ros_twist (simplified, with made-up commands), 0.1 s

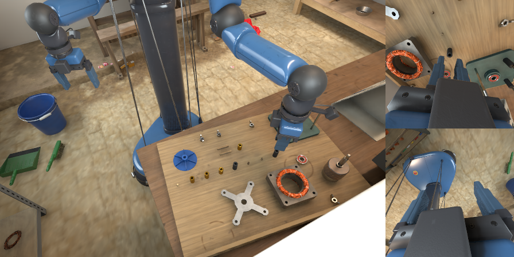R 215 -245 159, 0 0 -100, 0 -100 0, 94. L 454 389 89, 0 0 -100, -95 31 0, 23. Base. Camera 812 155 635, -62 -3 -79, 3 100 -6

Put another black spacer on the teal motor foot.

right_twist: {linear: {x: 0.000, y: 0.000, z: 0.000}, angular: {x: 0.00, y: 0.00, z: 0.00}}
right_gripper: {position: 0.094}
left_twist: {linear: {x: -0.001, y: 0.000, z: -0.060}, angular: {x: 0.00, y: 0.00, z: 0.00}}
left_gripper: {position: 0.023}
cmd_vel: {linear: {x: 0.000, y: 0.000}, angular: {z: 0.00}}
